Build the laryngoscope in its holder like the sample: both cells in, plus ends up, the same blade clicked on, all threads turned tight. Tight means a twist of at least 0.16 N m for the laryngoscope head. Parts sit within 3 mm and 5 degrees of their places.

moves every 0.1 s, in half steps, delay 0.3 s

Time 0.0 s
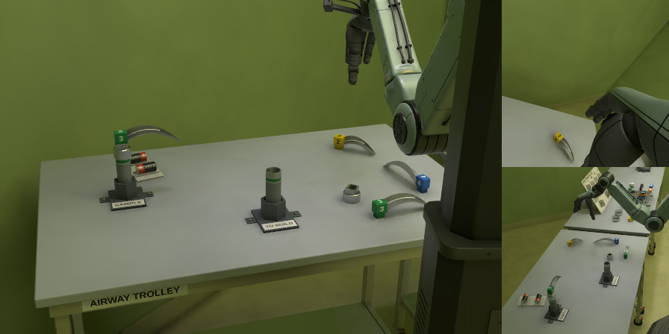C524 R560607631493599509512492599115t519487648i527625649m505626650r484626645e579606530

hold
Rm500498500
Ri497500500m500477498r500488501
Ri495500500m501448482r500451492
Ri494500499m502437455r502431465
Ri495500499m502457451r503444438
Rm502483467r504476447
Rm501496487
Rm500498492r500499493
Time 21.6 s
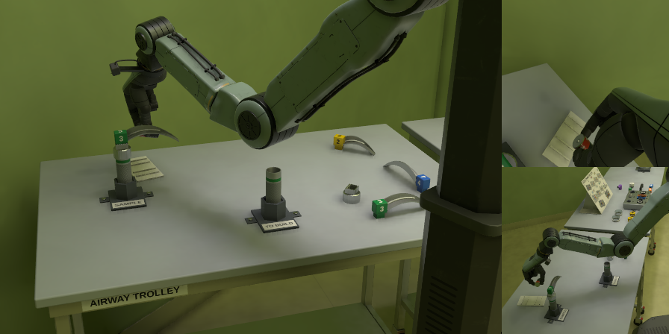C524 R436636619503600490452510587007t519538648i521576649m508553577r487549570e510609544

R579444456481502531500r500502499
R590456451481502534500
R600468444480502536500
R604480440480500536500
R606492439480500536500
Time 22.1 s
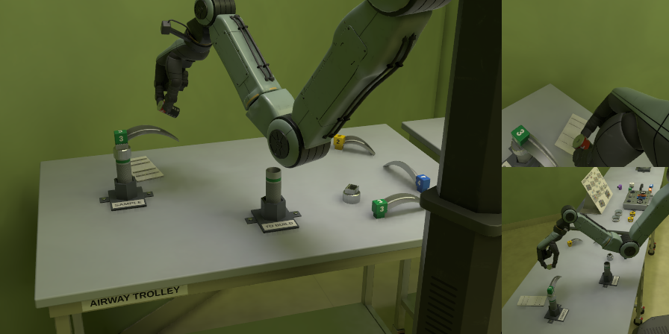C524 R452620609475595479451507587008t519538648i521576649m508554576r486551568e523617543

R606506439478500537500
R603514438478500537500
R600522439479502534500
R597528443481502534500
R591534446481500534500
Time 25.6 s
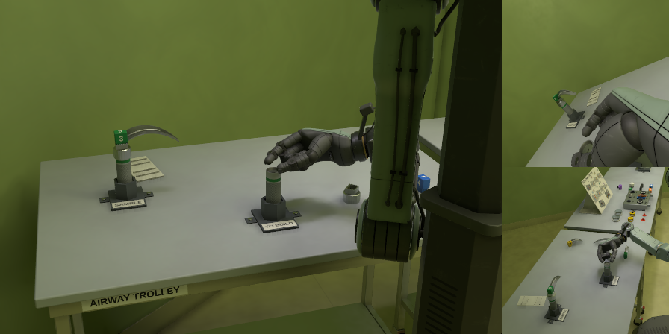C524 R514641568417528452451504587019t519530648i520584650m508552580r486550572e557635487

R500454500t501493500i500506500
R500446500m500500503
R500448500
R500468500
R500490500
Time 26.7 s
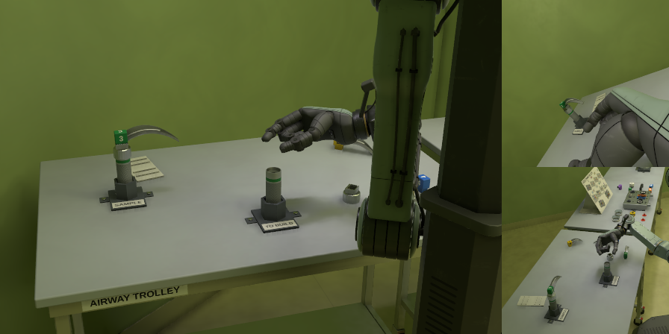C524 R514628568417528452451504587031t520521648i520591650m508552589r486548579e557635489

B465501477
B457501471
B450501468
R502500499 B445502465
B443502462
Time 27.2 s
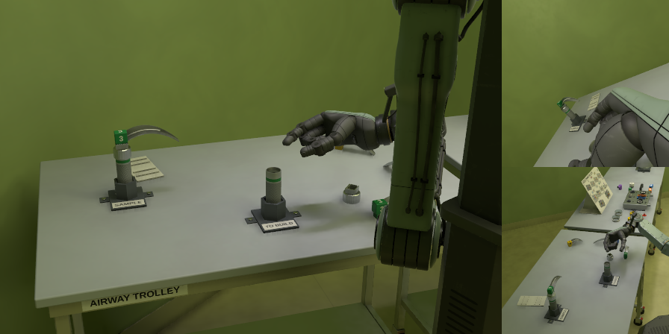C524 R527628561414528457457504590031t520521648i520591650m508552589r486548579e564635481

B443502463
B445502465
B448502467
B454502471
B461501476
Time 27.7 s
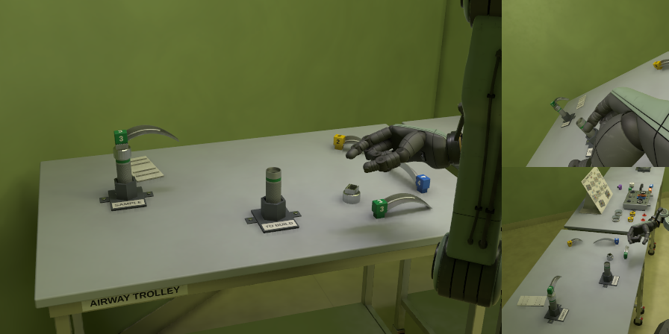C524 R557628541409528470470504595031t520521648i520591650m508552589r486548579e582635458

B470501482
R494502502 B480501487
R496502504 B490500493
hold
hold
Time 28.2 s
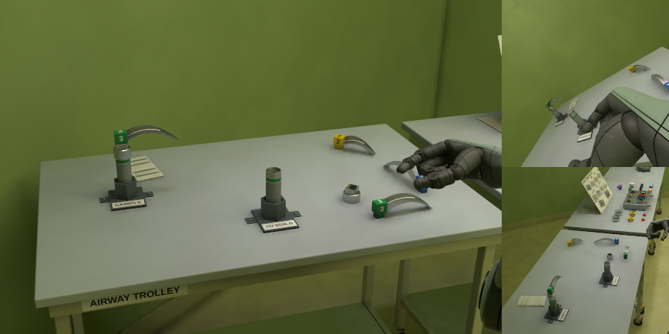C524 R576628525406528479479504598031t520521648i520591650m508552589r486548579e593635438

hold
hold
hold
hold
hold
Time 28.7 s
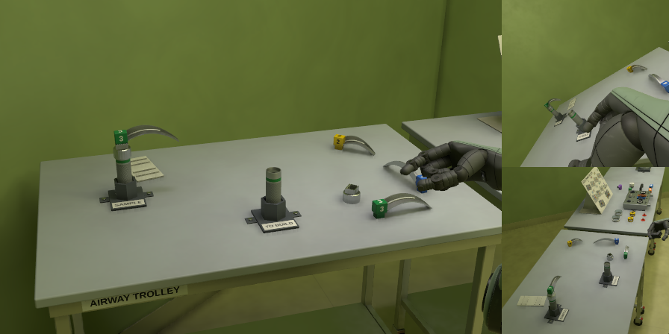C524 R577629524406528479480504598031t520521648i520591650m508552589r486548579e594635435

R498482504
R495464513500500497500
R484460536501502486500
R474466560502504473500
R466482578503506459500
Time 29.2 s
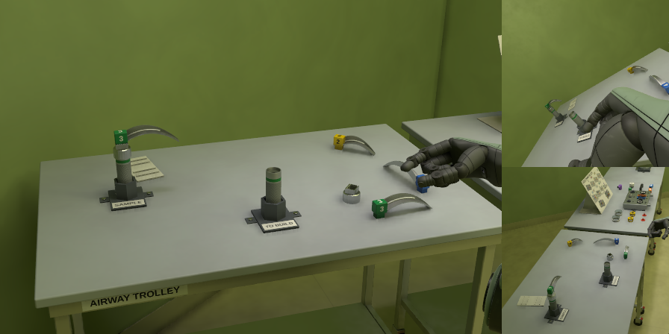C524 R577626525406528479480504598031t520521648i520591650m508552589r486548579e595635436

R463500586503510451500
R460510586505510449500
R460516583505510449500
R462524579505510449500
R462532579505510449500
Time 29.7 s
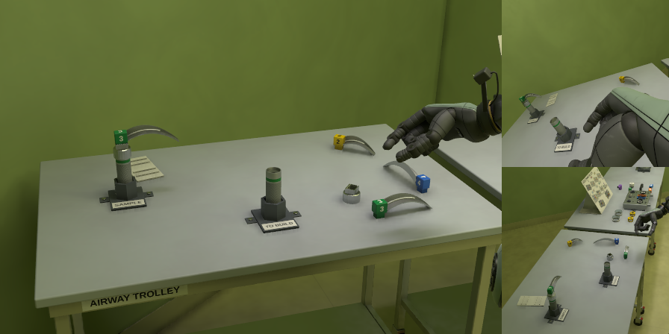C524 R569622544420558484487509599031t520521648i520591650m508552589r486548579e601635451

R462536579506510448500
R462542576505510446500
R463546572505510446500
R463554572505510446500
R465564571506508445500
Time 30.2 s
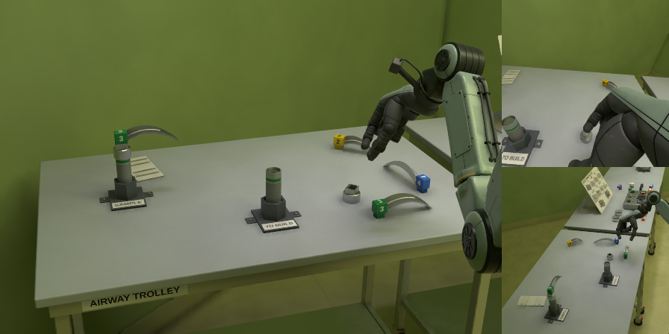C524 R561632567456589491499510599032t520521648i520591650m508552589r486548579e597631471

R471568560505508444500
R477566546506508445500
R485556528506506454500
R492546512504504466500
R498528504504502480500
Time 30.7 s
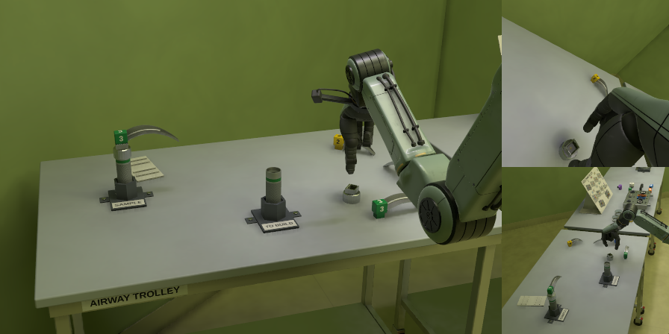C524 R554648585504600494512505599032t520521648i520591650m508552589r486548579e583625484

hold
hold
hold
R506516500
R510532502
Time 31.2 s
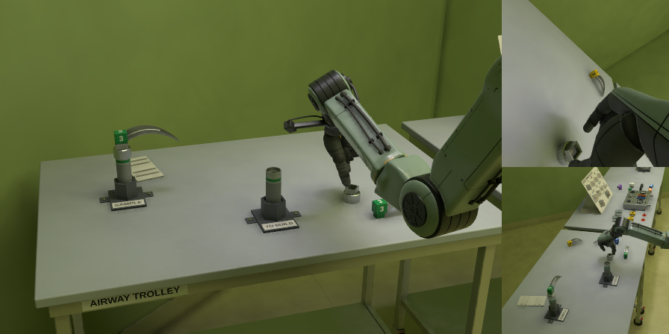C524 R553656588526597496515500599032t520521648i520591650m508552589r486548579e576623486

R513542502
R514544501
R510536499
R507526499t500502500i500499500
R504516499t500505500i500496500
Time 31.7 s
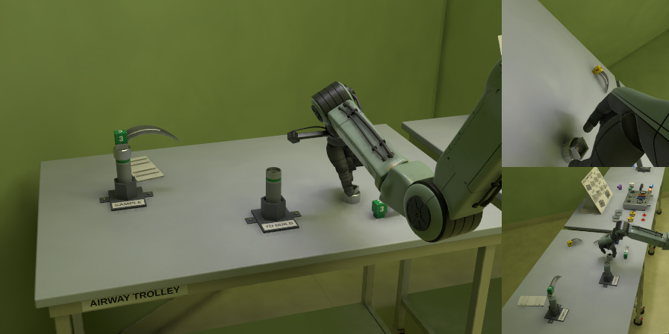C524 R556663589526597496515500599032t520521648i520591650m508552589r486548579e577624485

hold
Rt500504500i500496500
Rt500503500i500496500
Ri500496500
Rt500503500i500496500
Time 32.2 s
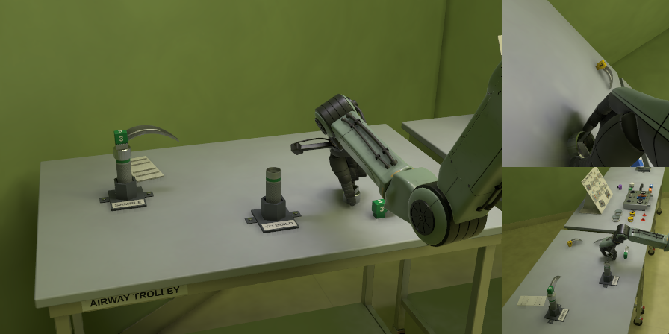C524 R557668588525597496515500599025t520525648i520588650m508552589r486548579e579625483

Ri500496500
Rt500499500i499500500
Rt500505499i501494499m500500499r500500499
Rt501513497i502488497m500500496r500500496
Rt501517496i502484496
Rm500500496r500500496
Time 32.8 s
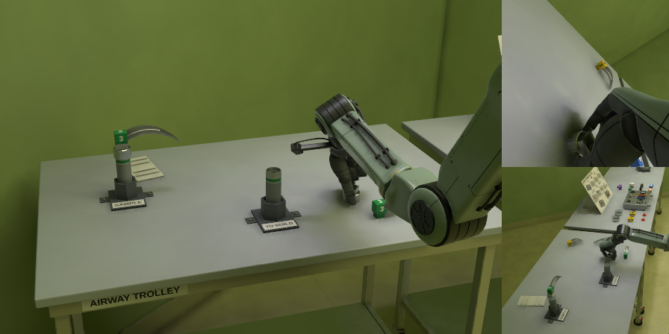C524 R557668588525597496515500599021t520527648i520584650m508552589r486548579e579625483

Rt501517497i502484496m500500496r500500497
Rm500500496r500501497
Rm500500496r500501497
R500498500m500500496r500501497
R499490499
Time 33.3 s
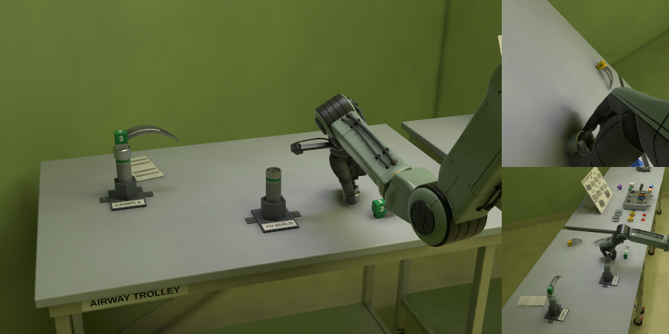C524 R557668588526597496515500599019t520529648i520582649m508552583r486548574e579625483

R496478498m500501497r500501497
R492464497500486500500
R488454492500470500500
R482448487500456500500t501516496m500501499r500502499
R475446485500444500500
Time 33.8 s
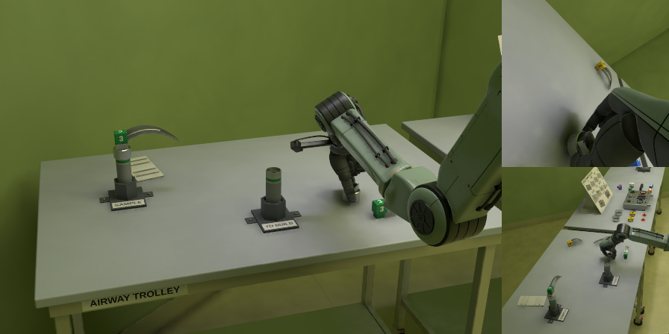C524 R557666588525597496515500599019t520530648i520582649m508552577r486550570e579624483

R470448482500438500500
R465452480500438500500
R463454480499438501500
R461456479499438501500
R460458477499438501500
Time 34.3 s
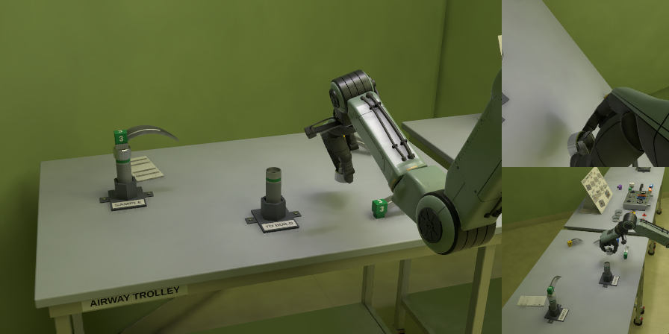C524 R551652585525596508471500596019t520530648i520582649m508554576r486552568e582627480

R458462476499438501500
R456464476499438501500
R456466476497438500500
R453468476497438500500
R451472477499438501500
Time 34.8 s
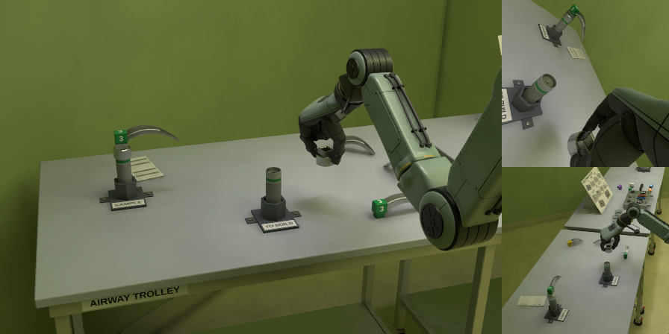C524 R539640580516596521422500562019t520530648i520582649m508554576r486552568e583626482

R450476475499438501500
R449482474497438500500
R447492472497438500500
R449502474497438500500
R460516480497442500500
